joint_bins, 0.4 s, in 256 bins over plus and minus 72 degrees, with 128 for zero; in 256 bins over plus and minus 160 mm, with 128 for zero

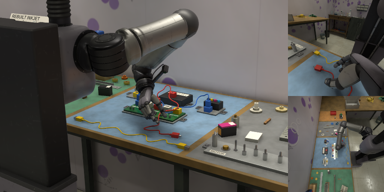R joints 104 19 47 106 -62 -94 -98, 330 -145 51, 11 -64 -76, -99 -8 -8, 23, tips 13 15 104, 13 64 105, 5 37 63, -8 34 56. Torso joints 773. Base. Camera -834 -946 611, 76 57 -32, 59 -81 -3

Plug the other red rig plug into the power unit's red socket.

124 124 125 131 121 126 127 73 128 128 128 128 128 128 128 128 128 128 128 128 129 128 128 128
